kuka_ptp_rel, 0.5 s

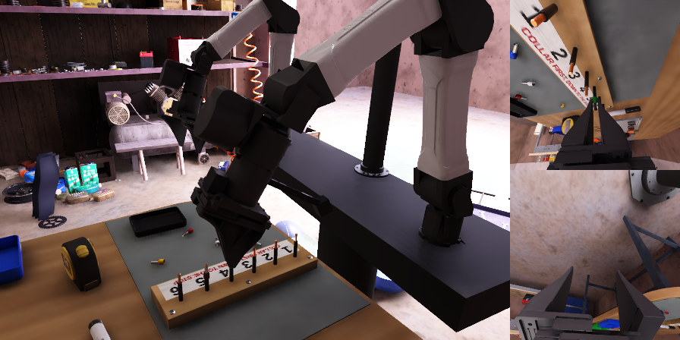R joints -6 -2 129 33 81 -28, 348 -323 38, 35 13 -93, -40 92 -3, 75. L joints 6 12 112 27 90 1, 451 262 57, 49 -4 -87, 8 100 0, 9. Camera 621 687 382, -40 -84 -38, -90 43 1

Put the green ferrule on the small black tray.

L: PTP_REL {A1 4.00, A2 0.09, A3 -7.56, A4 6.85, A5 0.57, A6 0.49}
L: GRIP(7.7)
